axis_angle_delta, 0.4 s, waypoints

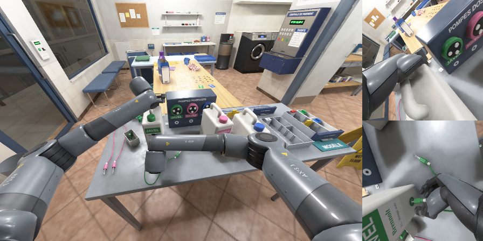R 526 154 932, 77 57 -30, -1 -46 -89, 37, tips 17 20 123, 26 73 124, 6 73 124, -13 40 67. L 697 178 1057, 0 0 -100, -100 -7 0, 0, tips 58 -90 67, 27 -87 124, 6 -87 124, -16 -89 121. Base. Camera 135 3 1460, 77 4 -63, 4 -100 0

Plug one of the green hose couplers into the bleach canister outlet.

right position: 0.0 0.1 0.0; gripper: 1.9; thumb: 0.2 1.5 -0.1; index: -0.1 -0.9 0.0; middle: 0.0 -1.1 -0.1; ring: 0.0 0.0 -0.1
left position: 0.0 0.1 0.0; thumb: 0.0 0.0 0.1; index: 0.0 0.0 0.0; middle: 0.0 0.0 0.0; ring: 0.0 -0.1 0.0
base: 0.0 0.0 0.0
